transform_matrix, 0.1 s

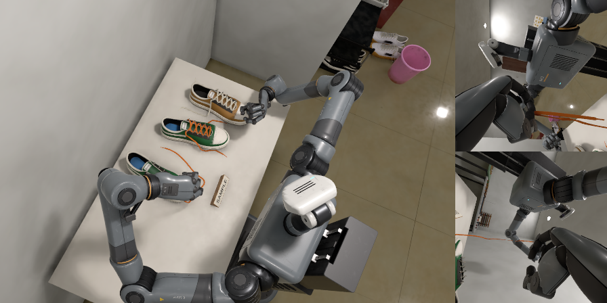R 371 -339 224, 63 78 -7, -65 57 51, 4, tips 17 32 108, 25 60 109, 6 44 75, -13 40 67. L 361 50 499, -3 -65 -76, 95 23 -23, 0, tips 17 -40 108, 24 -51 110, 6 -45 64, -14 -43 56. Base. Camera 238 274 1452, 8 -35 -93, -86 -50 11
right matrix: -0.433 -0.648 0.627 0.371 0.273 0.569 0.776 -0.339 -0.859 0.507 -0.069 0.224; gripper: 0.004; thumb: 0.017 0.032 0.108; index: 0.025 0.060 0.109; middle: 0.006 0.044 0.075; ring: -0.013 0.040 0.067
left matrix: -0.323 0.946 -0.025 0.361 0.723 0.229 -0.652 0.050 -0.611 -0.229 -0.758 0.499; gripper: 0.000; thumb: 0.017 -0.040 0.108; index: 0.024 -0.051 0.110; middle: 0.006 -0.045 0.064; ring: -0.014 -0.043 0.056
base: 0.000 0.000 0.000

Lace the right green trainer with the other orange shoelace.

right matrix: -0.433 -0.648 0.627 0.371 0.273 0.569 0.776 -0.337 -0.859 0.507 -0.070 0.224; index: 0.025 0.061 0.109; ring: -0.013 0.041 0.066
left matrix: -0.131 0.991 -0.023 0.360 0.789 0.090 -0.608 0.090 -0.600 -0.098 -0.794 0.457; thumb: 0.018 -0.047 0.105; index: 0.023 -0.043 0.105; middle: 0.006 -0.045 0.063; ring: -0.013 -0.043 0.056
